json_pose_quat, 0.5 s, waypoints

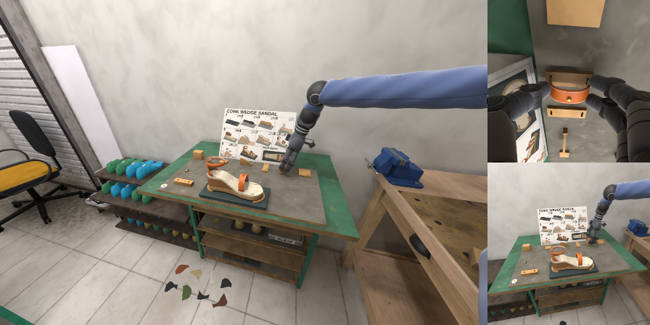R 814 -341 55, 13 25 -96, -90 43 -1, 51, tips 0 -36 176, 15 38 178, -15 36 178. Base. Head -9 30. Camera 145 -22 474, 85 -14 -50, -16 -99 0
{"arm": {"position": [0.814, -0.341, 0.055], "rotation": [0.122, -0.530, 0.836, 0.073], "gripper": 0.051, "thumb": [0.000, -0.036, 0.176], "index": [0.015, 0.038, 0.178], "middle": [-0.015, 0.036, 0.178]}, "base": [0.000, 0.000, 0.000], "head": [-0.164, 0.519]}

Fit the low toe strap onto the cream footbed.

{"arm": {"position": [0.814, -0.340, 0.074], "rotation": [0.121, -0.530, 0.836, 0.073], "gripper": 0.036, "thumb": [0.000, -0.007, 0.166], "index": [0.015, 0.012, 0.171], "middle": [-0.015, 0.013, 0.171]}, "head": [-0.162, 0.521]}
